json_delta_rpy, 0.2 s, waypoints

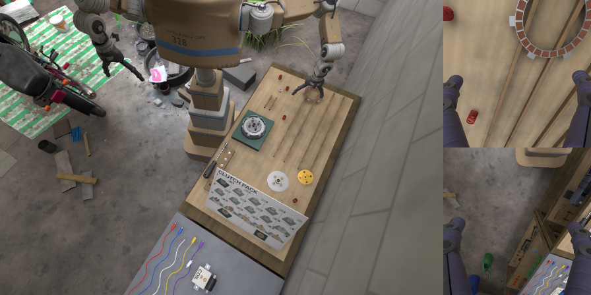R 340 -227 1274, 0 0 -100, 0 100 0, 126, tips 0 -74 146, 0 74 147. L 40 603 926, 0 0 -100, -2 100 0, 126, tips 0 78 144, 0 -77 145. Base. Camera 861 304 1961, -37 -11 -92, -19 98 -4

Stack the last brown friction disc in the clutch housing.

{"right": {"position": {"x": -0.2, "y": -0.1, "z": 0.2}}, "left": {"position": {"x": -39.1, "y": 31.5, "z": -10.3}, "rotation": {"roll": 0.2, "pitch": -0.1, "yaw": -1.0}, "index": {"index_x": 0.0, "index_y": -0.1, "index_z": -0.3}}, "base": {"forward": 0.1, "left": 0.0, "turn_left": 0.0}}
